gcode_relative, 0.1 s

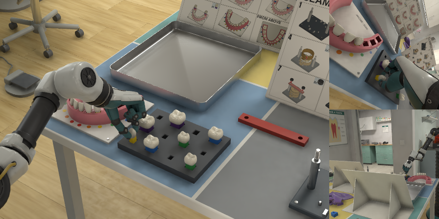R 459 -477 49, -7 -34 -94, 98 -21 0, 4, tips 15 32 124, 16 59 125, 6 44 71, -9 40 63, -21 39 56. Base. Camera -440 -964 884, 73 32 -60, 39 -92 -2

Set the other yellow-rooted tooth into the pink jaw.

G91 G1 X0.6 Y2.3 Z15.0 A0.1 B0.0 C-2.0 S0.0
